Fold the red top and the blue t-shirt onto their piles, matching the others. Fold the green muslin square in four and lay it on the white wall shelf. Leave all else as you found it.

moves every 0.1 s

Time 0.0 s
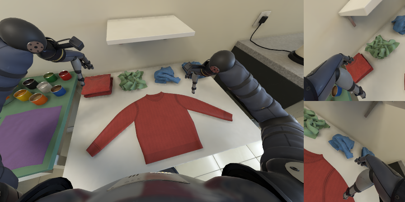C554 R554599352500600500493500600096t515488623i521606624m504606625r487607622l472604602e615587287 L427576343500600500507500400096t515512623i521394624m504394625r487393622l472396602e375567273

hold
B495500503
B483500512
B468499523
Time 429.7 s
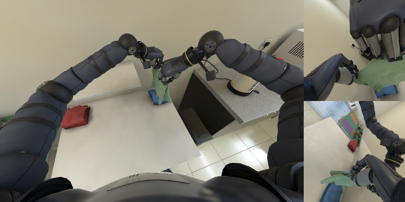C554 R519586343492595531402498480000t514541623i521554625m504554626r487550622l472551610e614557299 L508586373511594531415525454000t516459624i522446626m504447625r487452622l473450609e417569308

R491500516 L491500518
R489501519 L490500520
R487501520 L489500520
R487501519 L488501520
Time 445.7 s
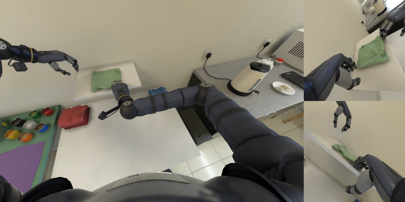C554 R454610343474582551462443573072t515503624i521591625m504590625r488591622l472592608e555580317 L394586363506597525426521436030t515475624i521431626m504431625r488431621l472429609e369566263

R506498487e502500500
R506497488e502498501
R506494489e502497501
R506492489e503497501
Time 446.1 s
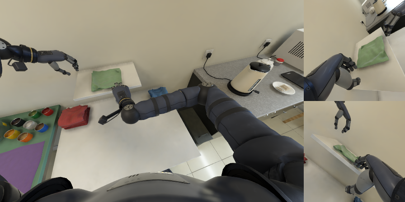C554 R456609337474582551462443573072t515503624i521591626m504590625r488591622l472592608e556580317 L394586363506597525426521436030t515475624i521431626m504431625r488431621l472429609e369566263

R506491491
R505492494
R503495497
hold
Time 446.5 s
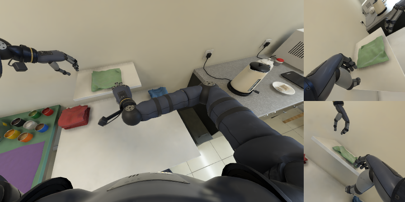C554 R458606335474582551462443573072t515503624i521591625m504590625r488591622l472592608e557579318 L394586363506597525426521436030t515475624i521431626m504431625r488431621l472429609e369566263

hold
hold
R501500499 L503500501499499500500
R503499499 L507500503499498500500
R507498499500499500500 L512499505499497500500
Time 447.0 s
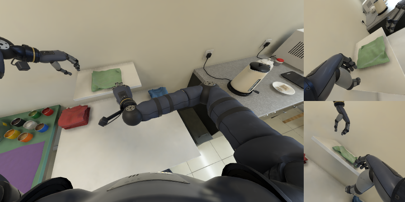C554 R459606335474582551462443573072t515503624i521591626m504590625r488591622l472592608e558579318 L396586364506597523428520434030t515475624i521431626m504431625r488431621l472429609e370566263

R509497498499499500500 L516499507499495499500
R510496498499498500500 L519500508499494499500
R510496498499498499500 L519501507499494499500
R511496498499498499500 L518500507499494499500
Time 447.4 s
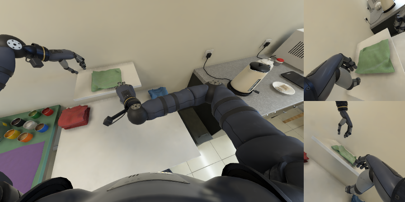C554 R463604334473583549459444573072t515503624i521591626m504590625r488591622l472592608e563578318 L403586367505597522434520428030t515475624i521431626m504431625r488431621l472429609e371567266

R510497497498499499500 L517500508499494499500
R510497498498499499500e511493501 L517500508499494499500
R510496498499498499500 L518501508499494499500
R511497498499498499500 L517501507499494500500
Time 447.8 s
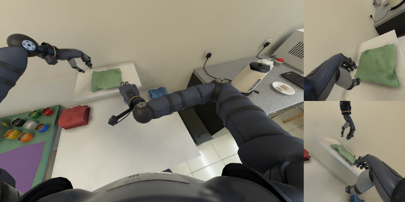C554 R467603333473584546457447573072t515503624i521591626m504590625r488591622l472592608e568576318 L411587370505598521441519422030t515475624i521431626m504431625r488431621l472429609e373567269

R511497498499498500500 L516501507499495500500
R511497499499499500500 L516501507499495499500
R510497499498499499500 L516501507499494499500
R510497499498498499500 L515501507499494499500
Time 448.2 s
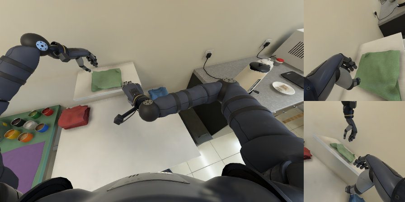C554 R472602332473586544455448573072t515503624i521591626m504590625r488591622l472592608e573575317 L417587374504598519448519417030t515475624i521431626m504431625r488431621l472429609e375568273

R510498500499498499500 L514501507499494499500
R511499500499498499500 L514502507499494499500
R511498500e513492499 L514502507499494499500
R511498500499498499500e513493498 L514502506499494499500
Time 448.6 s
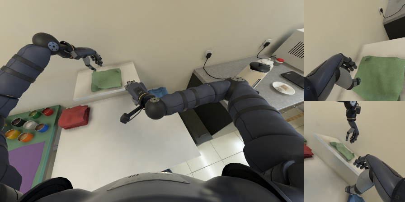C554 R476601332473586542453450572072t515503624i521591626m504590625r488591622l472592608e579572317 L423588377504598518456518412030t515475624i521431626m504431625r488431621l472429609e378568278

R510498500498498499500e512495497 L513502506499494500500
R510498500498498499500e513494497 L513502506499494500500
R511498501499498499500 L512502506499494499500
R510499501499498499500 L512502506499494499500
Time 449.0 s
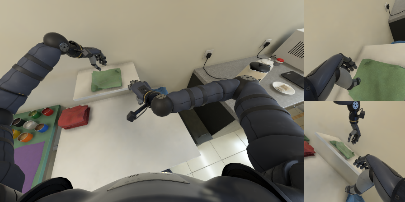C554 R480600332473588540450452572072t515503624i521591626m504590625r488591622l472592608e585570315 L428589379503599517463517409030t515475624i521431626m504431625r488431621l472429609e381569282

R510498501498498499500 L511502506499494499500
R510498501498498499500 L511503506498495499500
R511498501499498499500 L511503506498494499500
R511499500499498499500 L511503506499494499500
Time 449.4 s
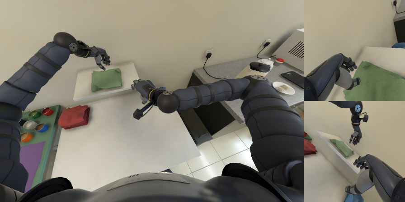C554 R485600333473589537447455571072t515503624i521591625m504590625r488591622l472592608e591568313 L433590382503599514473515405030t515475624i521431626m504431625r488431621l472429609e385569286

R511499500498498499500 L510502506499494499500e506497507
R510499501498498499500 L510503505499496500500
R511498502 L509503505500498500500
R511499501499498499500 L509505506500499500500
